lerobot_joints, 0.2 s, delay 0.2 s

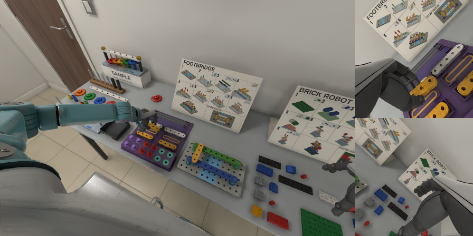R joints 89 81 -103 140 -139 64 -108, 383 -294 254, 0 0 -100, 100 0 0, 96, tips 15 -12 123, 21 106 124, 4 106 125. L joints 34 64 -64 99 28 -36 52, 458 351 72, 3 -1 -100, -100 9 -3, 20, tips 15 -29 124, 24 -64 125, 7 -64 125. Torso joints 398. Base. Camera 110 33 669, 58 28 -77, 43 -90 0
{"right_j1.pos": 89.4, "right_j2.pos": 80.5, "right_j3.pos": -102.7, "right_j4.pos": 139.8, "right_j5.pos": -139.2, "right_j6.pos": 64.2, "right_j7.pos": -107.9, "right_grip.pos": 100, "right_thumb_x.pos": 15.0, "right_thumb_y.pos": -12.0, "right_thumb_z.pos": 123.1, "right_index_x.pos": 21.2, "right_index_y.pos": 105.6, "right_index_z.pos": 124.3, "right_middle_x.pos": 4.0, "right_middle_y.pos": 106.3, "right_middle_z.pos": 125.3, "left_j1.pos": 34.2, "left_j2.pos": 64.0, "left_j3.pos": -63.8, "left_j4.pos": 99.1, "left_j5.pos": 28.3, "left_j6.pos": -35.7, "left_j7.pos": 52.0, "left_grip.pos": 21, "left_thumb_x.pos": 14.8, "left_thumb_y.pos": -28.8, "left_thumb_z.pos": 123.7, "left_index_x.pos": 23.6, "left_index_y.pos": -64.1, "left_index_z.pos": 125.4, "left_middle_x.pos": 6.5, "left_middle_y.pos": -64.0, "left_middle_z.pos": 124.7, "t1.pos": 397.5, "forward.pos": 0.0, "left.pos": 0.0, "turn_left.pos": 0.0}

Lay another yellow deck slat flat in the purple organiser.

{"right_j1.pos": 89.4, "right_j2.pos": 80.5, "right_j3.pos": -102.7, "right_j4.pos": 139.8, "right_j5.pos": -139.2, "right_j6.pos": 64.3, "right_j7.pos": -107.9, "right_grip.pos": 100, "right_thumb_x.pos": 15.0, "right_thumb_y.pos": -12.0, "right_thumb_z.pos": 123.1, "right_index_x.pos": 21.2, "right_index_y.pos": 105.6, "right_index_z.pos": 124.3, "right_middle_x.pos": 4.0, "right_middle_y.pos": 106.3, "right_middle_z.pos": 125.3, "left_j1.pos": 30.1, "left_j2.pos": 59.7, "left_j3.pos": -61.9, "left_j4.pos": 89.7, "left_j5.pos": 22.6, "left_j6.pos": -32.3, "left_j7.pos": 56.8, "left_grip.pos": 5, "left_thumb_x.pos": 15.6, "left_thumb_y.pos": -38.0, "left_thumb_z.pos": 121.4, "left_index_x.pos": 22.8, "left_index_y.pos": -60.0, "left_index_z.pos": 124.3, "left_middle_x.pos": 5.9, "left_middle_y.pos": -60.6, "left_middle_z.pos": 123.5, "t1.pos": 397.5, "forward.pos": 0.0, "left.pos": 0.0, "turn_left.pos": 0.0}
